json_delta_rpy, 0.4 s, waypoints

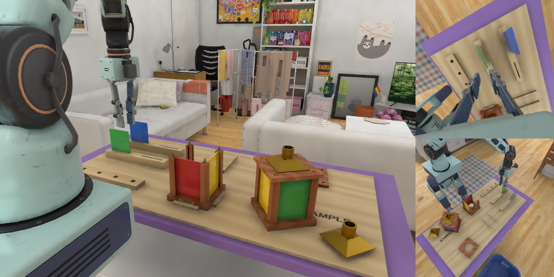R 509 255 154, 0 0 -100, 98 -18 0, 28. Base. Camera -166 -337 406, 85 40 -34, 42 -91 0

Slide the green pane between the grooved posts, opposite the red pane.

{"arm": {"position": {"x": 11.0, "y": 42.7, "z": -12.0}, "rotation": {"roll": 0.1, "pitch": -0.6, "yaw": 10.4}}}
